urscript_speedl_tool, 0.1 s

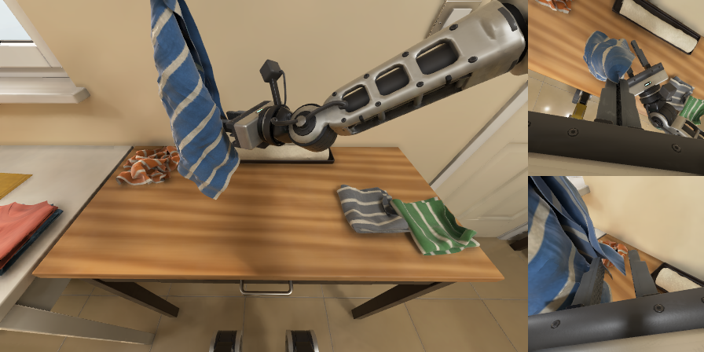R -85 206 372, -77 25 59, 61 -1 79, 31. L -118 -10 302, 0 96 29, 97 -7 22, 2. Base. Head 0 46. Camera 1261, 0 72 70, 100 0 0

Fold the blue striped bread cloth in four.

speedl(in_tool([0.000, 0.000, 0.000, 0.00, 0.00, 0.00]), a=5) # right
rq_move(193) # right
speedl(in_tool([0.000, 0.000, 0.000, 0.00, 0.00, 0.00]), a=5) # left
rq_move(251) # left
set_base([0.000, 0.000, 0.00])
set_head([0.00, 0.00])
